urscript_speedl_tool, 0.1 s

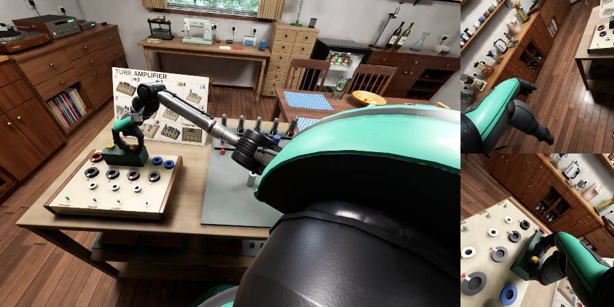R -306 423 450, -1 100 0, -100 -1 -6, 29, tips 15 25 125, 24 69 125, 6 69 126, -10 40 66, -21 39 60. L -473 158 -229, 0 100 0, 77 0 -64, 96, tips 15 12 123, 21 -106 124, 4 -106 125, -13 -107 122, -28 -104 102. Base. Head -50 40. Camera 552, 5 69 72, 100 -7 0

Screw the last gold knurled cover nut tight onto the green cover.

speedl(in_tool([0.000, 0.000, 0.000, 0.00, 0.00, 0.00]), a=5) # right
rq_move(197) # right
set_thumb([0.002, 0.027, 0.000]) # right
set_index([0.000, -0.026, 0.000]) # right
set_middle([0.000, -0.030, 0.000]) # right
set_ring([0.000, 0.000, 0.000]) # right
set_little([0.000, 0.000, 0.000]) # right
speedl(in_tool([0.000, 0.000, 0.000, 0.00, 0.00, 0.00]), a=5) # left
rq_move(0) # left
set_thumb([0.000, 0.000, 0.000]) # left
set_index([0.000, 0.000, 0.000]) # left
set_middle([0.000, 0.000, 0.000]) # left
set_ring([0.000, 0.000, 0.000]) # left
set_little([0.000, 0.000, 0.000]) # left
set_base([0.000, 0.000, 0.00])
set_head([0.00, 0.00])
